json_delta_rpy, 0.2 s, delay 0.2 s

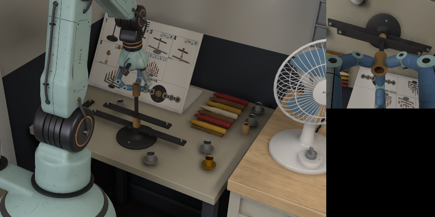R 340 16 195, 4 -4 -100, 27 96 -3, 21, tips 0 -20 132, 15 8 132, -16 8 132. Base. Camera -848 -716 1039, 74 39 -55, 48 -88 2

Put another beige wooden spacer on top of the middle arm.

{"arm": {"position": {"x": 0.1, "y": 0.1, "z": -24.5}, "grip": 0.04}}
